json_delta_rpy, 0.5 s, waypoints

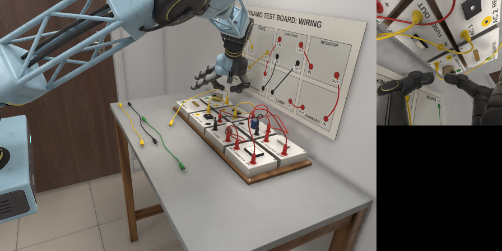R 870 214 119, 20 39 -90, -78 62 10, 19, tips 0 -22 157, 30 128 154, 0 20 160, -30 125 157. Camera 241 -653 503, 42 79 -46, 89 -47 0

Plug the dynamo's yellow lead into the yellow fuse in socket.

{"arm": {"position": {"x": -57.8, "y": 8.9, "z": 61.2}, "rotation": {"roll": -6.8, "pitch": 5.5, "yaw": -6.6}, "grip": 0.13, "thumb": {"thumb_x": 0.0, "thumb_y": -0.3, "thumb_z": 0.1}, "index": {"index_x": 0.0, "index_y": -3.0, "index_z": 2.9}, "middle": {"middle_x": 0.0, "middle_y": 0.2, "middle_z": 0.1}, "ring": {"ring_x": 0.0, "ring_y": 0.2, "ring_z": -0.3}}}
